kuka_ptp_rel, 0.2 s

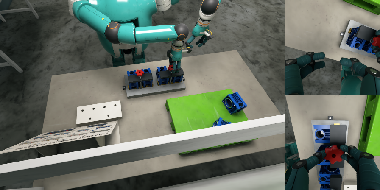R joints 110 -7 -66 53 87 -94 77, 384 237 160, 0 1 -100, 100 6 0, 32, tips 0 -22 144, 12 27 146, -12 27 146. L joints 98 113 -79 130 -71 86 -36, 305 382 221, 0 0 -100, 26 -97 0, 33, tips 0 26 129, 12 -25 131, -12 -24 130. Torso joints 472. Base. Camera 916 -21 822, -50 7 -87, 17 99 -1

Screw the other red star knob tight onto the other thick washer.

R: PTP_REL {A1 -0.20, A2 -0.58, A3 0.74, A4 -0.99, A5 -0.82, A6 -0.40, A7 23.22}
R: GRIP(16.9)
L: GRIP(33.0)
